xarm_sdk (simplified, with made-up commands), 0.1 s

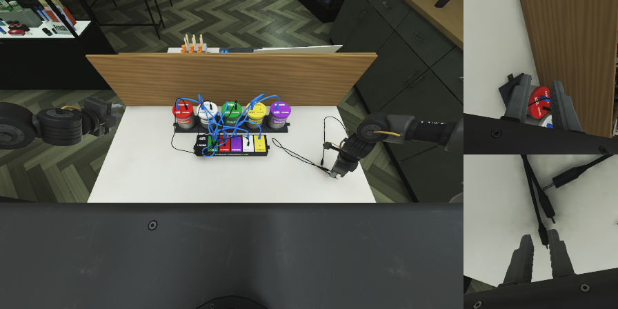R 362 -468 35, -11 -14 -98, 80 -60 -1, 20. L 516 420 269, 81 -1 -59, 54 -41 74, 25. Base. Head 0 63. Camera 113 0 704, 46 0 -89, 0 -100 0
right.set_servo_cartesian([361.9, -467.8, 35.2, -179.7, 10.4, 53.2])
right.set_gripper_position(152)
left.set_servo_cartesian([516.5, 420.4, 269.3, 128.8, -19.2, 74.5])
left.set_gripper_position(190)
base.move(0.0, 0.0, 0.0)
head.move(0.0, 62.9)

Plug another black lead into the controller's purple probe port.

right.set_servo_cartesian([361.1, -468.9, 29.2, -180.0, 10.1, 53.1])
left.set_servo_cartesian([516.5, 420.4, 269.1, 128.8, -19.2, 74.5])
